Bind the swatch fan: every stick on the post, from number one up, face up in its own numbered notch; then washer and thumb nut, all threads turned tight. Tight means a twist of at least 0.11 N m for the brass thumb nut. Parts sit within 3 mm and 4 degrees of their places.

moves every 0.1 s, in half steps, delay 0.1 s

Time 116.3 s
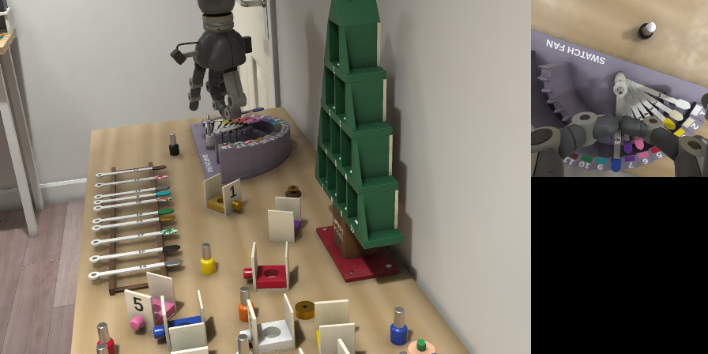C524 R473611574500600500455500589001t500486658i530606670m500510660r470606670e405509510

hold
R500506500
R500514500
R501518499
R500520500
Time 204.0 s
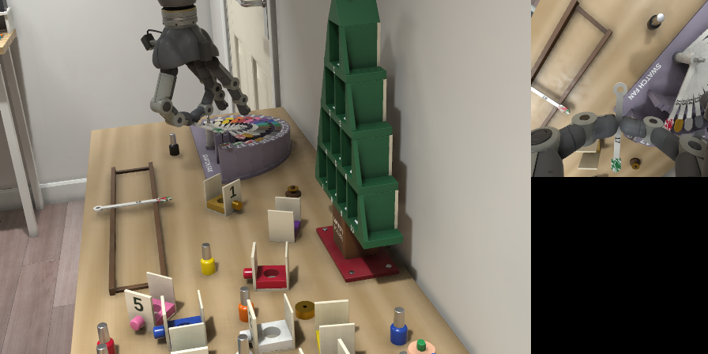C524 R462601544500600499575501566001t500486658i530605671m500510660r470606670e387479508

R536512592503540500500e517582539
R527520567503532500500
R519524537501520499500
R511522517
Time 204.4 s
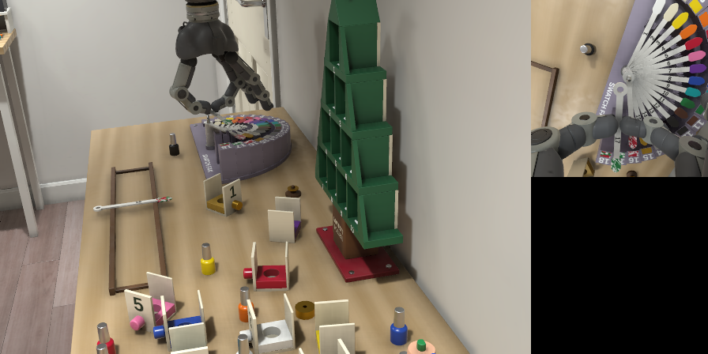C524 R468604560500600499589501546001t500486658i530605671m500510660r470606670e391495514

R503520506503502500500
R503516500
R501512499
R501510499
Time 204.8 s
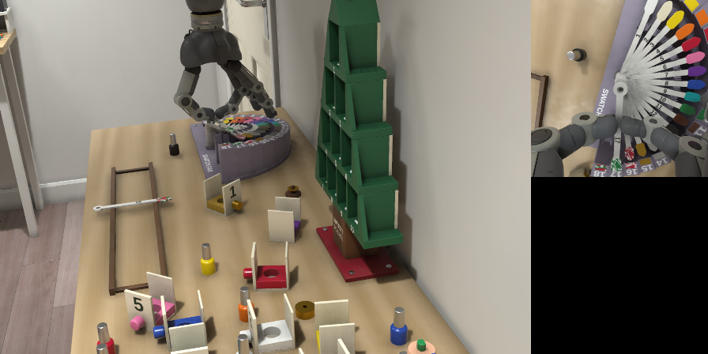C524 R469608561499600500589501545001t500486658i530605671m500510660r470606670e392498515

R501508499501500499500
R501506499
hold
hold
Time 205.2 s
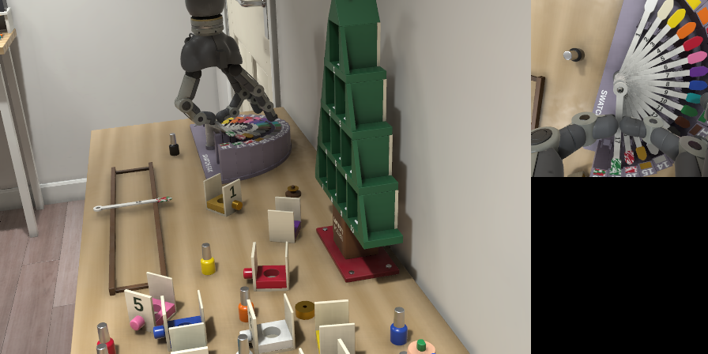C524 R469609561500600500589500545001t500486658i530605671m500510660r470606670e392498515

hold
R500500500
R500502500
hold
R500504500
R499504499
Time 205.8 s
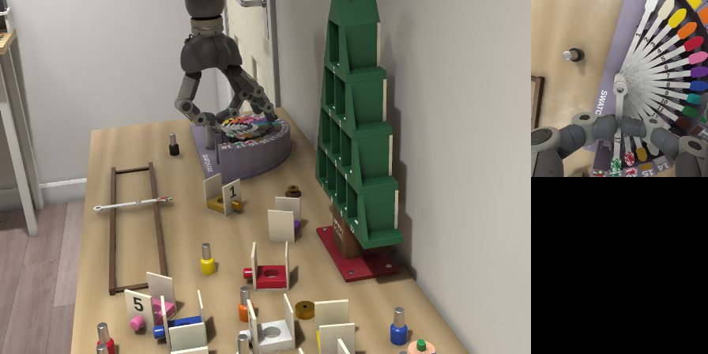C524 R469610561500600500589500545001t500486658i530605671m500510660r470606670e392499515

R499504499
R500504500
R500506500
R500506500
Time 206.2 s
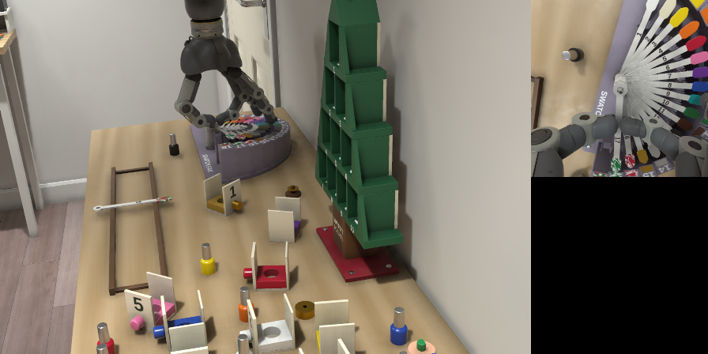C524 R469611561500600500589500545001t500486658i530605671m500510660r470606670e393499515

R500504500
hold
hold
Rm500498499r500500501
Rt500501500m500499500r500500501
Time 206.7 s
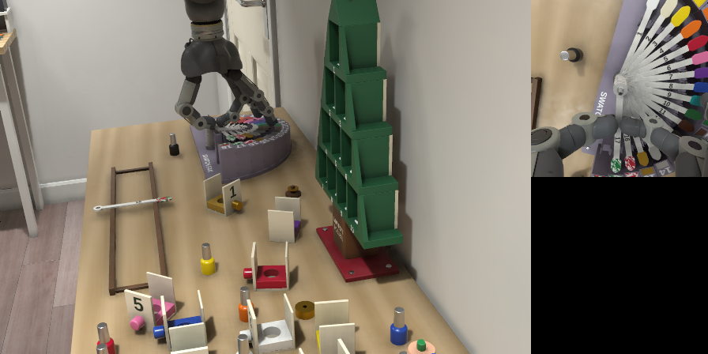C524 R469612561500600500589500545001t500486658i530605671m500510660r470606670e393499515

Rt500499500m500501500r500499500
R500496500500502500500t500498500m500502500r500499500
R500482500
R499468499500498500500i500509495m500502500r500509494
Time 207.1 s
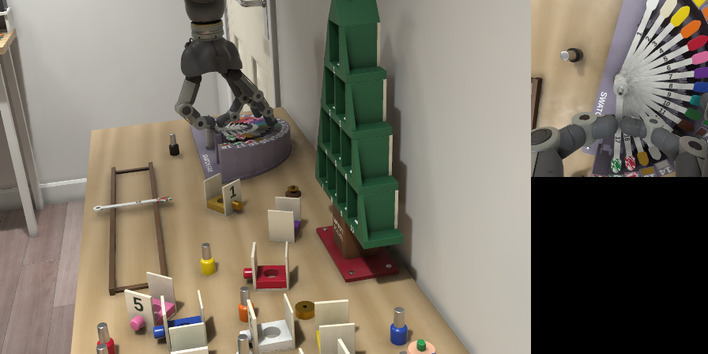C524 R469611561500600500590500544003t500485658i530605671m500512660r470605671e392498515

R491462487500490500500i500513491r500513491
R481464471500482500500i500514490m500501500r500515490
R465476448500464500500i500510492r500511492
R446492425499448501500i500507494r500507495
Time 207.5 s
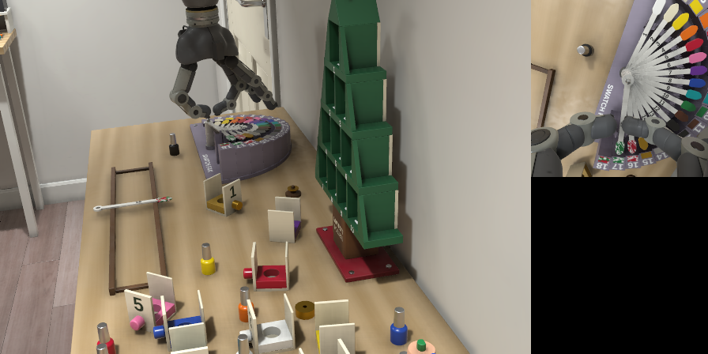C524 R466603556500600501584499554005t500484658i530619662m500513660r470620661e388487511

R433498404497436500500e470412459
R427498393497428500500i500503498r500502498e473410448
R423500388499424501500e484414439
R423502388499422501500
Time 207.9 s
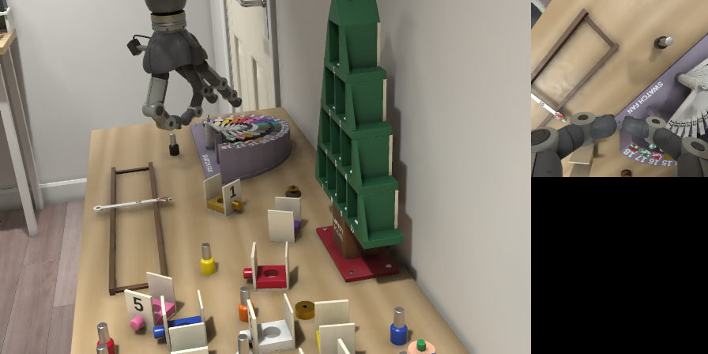C524 R450603535501600501547499588005t500484657i530625657m500513660r470624658e383466500

R425510390499426501500
R430520399499432501500
R448550420497446500500
R464576444497462500500
